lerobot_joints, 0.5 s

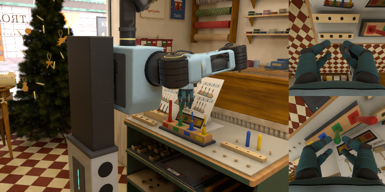R joints 98 12 -98 95 -82 83 -157, 414 30 158, -1 0 -100, 52 85 -1, 24, tips 18 -20 131, 19 20 131, -19 19 131, -19 -20 131. L joints 117 77 -111 129 -82 90 -40, 371 282 195, 0 -1 -100, 0 -100 1, 30, tips 18 23 131, 19 -23 131, -19 -23 131, -19 23 131. Torso joints 690. Base. Camera -482 -801 481, 59 77 -23, 79 -61 1
{"right_j1.pos": 98.1, "right_j2.pos": 12.0, "right_j3.pos": -98.2, "right_j4.pos": 94.8, "right_j5.pos": -82.4, "right_j6.pos": 83.1, "right_j7.pos": -156.6, "right_grip.pos": 22, "right_thumb_x.pos": 18.1, "right_thumb_y.pos": -20.2, "right_thumb_z.pos": 131.1, "right_index_x.pos": 18.6, "right_index_y.pos": 20.1, "right_index_z.pos": 131.2, "right_middle_x.pos": -18.6, "right_middle_y.pos": 19.4, "right_middle_z.pos": 130.7, "right_ring_x.pos": -18.6, "right_ring_y.pos": -20.1, "right_ring_z.pos": 130.8, "left_j1.pos": 117.2, "left_j2.pos": 77.2, "left_j3.pos": -111.1, "left_j4.pos": 128.5, "left_j5.pos": -81.9, "left_j6.pos": 90.3, "left_j7.pos": -39.6, "left_grip.pos": 27, "left_thumb_x.pos": 18.1, "left_thumb_y.pos": 23.0, "left_thumb_z.pos": 130.6, "left_index_x.pos": 18.6, "left_index_y.pos": -23.3, "left_index_z.pos": 131.1, "left_middle_x.pos": -18.6, "left_middle_y.pos": -22.6, "left_middle_z.pos": 131.3, "left_ring_x.pos": -18.6, "left_ring_y.pos": 22.8, "left_ring_z.pos": 131.2, "t1.pos": 690.1, "forward.pos": 0.0, "left.pos": 0.0, "turn_left.pos": 0.0}

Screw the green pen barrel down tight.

{"right_j1.pos": 98.1, "right_j2.pos": 12.2, "right_j3.pos": -98.1, "right_j4.pos": 95.0, "right_j5.pos": -82.6, "right_j6.pos": 82.8, "right_j7.pos": -159.6, "right_grip.pos": 12, "right_thumb_x.pos": 18.1, "right_thumb_y.pos": -15.2, "right_thumb_z.pos": 131.1, "right_index_x.pos": 18.6, "right_index_y.pos": 15.1, "right_index_z.pos": 131.2, "right_middle_x.pos": -18.6, "right_middle_y.pos": 15.4, "right_middle_z.pos": 130.7, "right_ring_x.pos": -18.6, "right_ring_y.pos": -16.0, "right_ring_z.pos": 130.8, "left_j1.pos": 117.2, "left_j2.pos": 77.2, "left_j3.pos": -111.1, "left_j4.pos": 128.5, "left_j5.pos": -81.9, "left_j6.pos": 90.3, "left_j7.pos": -39.6, "left_grip.pos": 27, "left_thumb_x.pos": 18.1, "left_thumb_y.pos": 23.8, "left_thumb_z.pos": 130.5, "left_index_x.pos": 18.6, "left_index_y.pos": -23.3, "left_index_z.pos": 131.2, "left_middle_x.pos": -18.6, "left_middle_y.pos": -22.4, "left_middle_z.pos": 131.2, "left_ring_x.pos": -18.6, "left_ring_y.pos": 23.1, "left_ring_z.pos": 131.2, "t1.pos": 690.1, "forward.pos": 0.0, "left.pos": 0.0, "turn_left.pos": 0.0}
